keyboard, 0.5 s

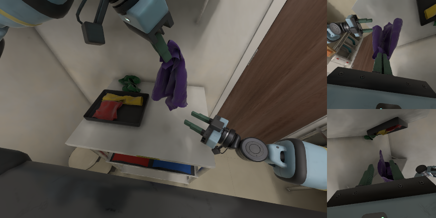R 111 360 256, -77 9 63, -64 1 -77, 45. L 4 120 277, 45 85 29, -55 0 84, 2. Base. Head 8 50. Camera 517, 0 76 65, 100 0 0

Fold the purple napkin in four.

R> a5 r1 e2 j1 L> d4 r1 s3 q2 x2
